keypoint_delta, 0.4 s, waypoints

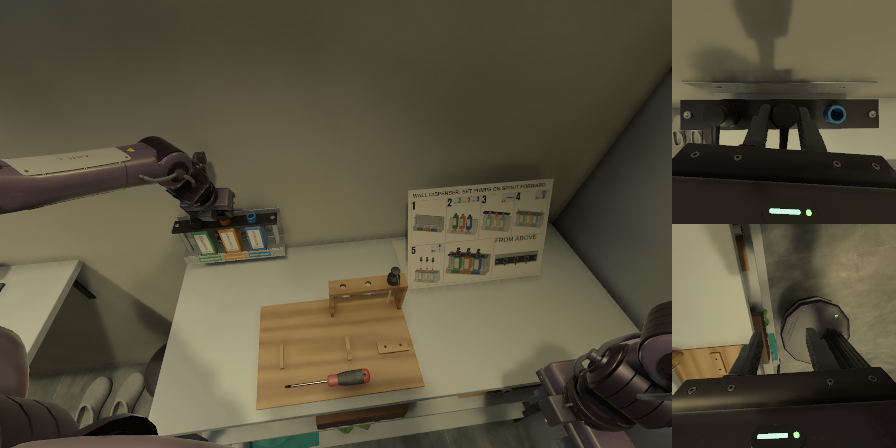R 342 578 103, 5 100 1, 11 0 -99, 50. L -302 574 574, -3 88 47, 100 1 4, 31. Base. Head 16 47. Camera 809, 0 73 68, 100 0 0

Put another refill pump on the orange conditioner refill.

R500500500 L499509500494500499505499500
